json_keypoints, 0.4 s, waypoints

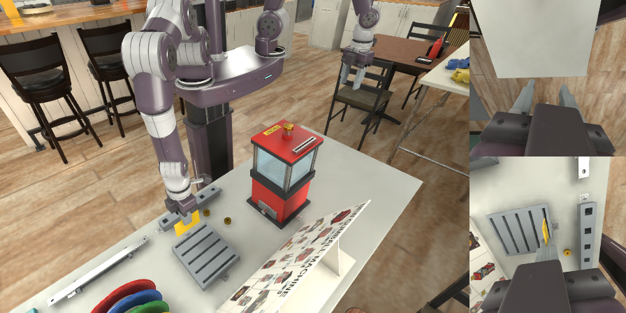R 260 -421 119, 3 -2 -100, -100 1 -3, 2. L 355 312 372, 0 0 -100, -97 22 0, 50. Base. Camera 721 -618 772, -57 51 -64, 68 73 -2
{"right": {"points": [256.3, -418.0, 238.6, 270.8, -420.8, 119.0, 249.0, -420.6, 118.4]}, "left": {"points": [355.6, 311.9, 492.4, 321.0, 319.5, 372.4, 389.7, 303.8, 372.3]}, "base": [0.0, 0.0, 0.000]}

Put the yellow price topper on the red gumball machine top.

{"right": {"points": [257.6, -415.5, 402.2, 270.1, -418.1, 282.5, 250.1, -417.9, 282.1]}, "left": {"points": [355.7, 312.2, 492.3, 321.2, 319.7, 372.4, 389.9, 303.9, 372.3]}, "base": [0.1, -0.1, 0.000]}
